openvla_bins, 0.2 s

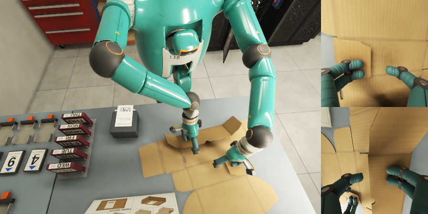R 133 169 691, 13 80 58, -23 -55 80, 46, tips 0 -31 129, 12 32 131, -12 31 131. L 272 245 666, -16 65 75, -96 8 -28, 43, tips 0 32 130, 12 -30 130, -12 -27 129. Base. Camera 717, -3 -53 -85

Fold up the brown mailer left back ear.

128 128 128 128 128 128 108 128 128 128 128 128 128 128 128 128 128 128 128 128 128 128 94 128 128 128 128 128 128 128 127 128 128 128 128
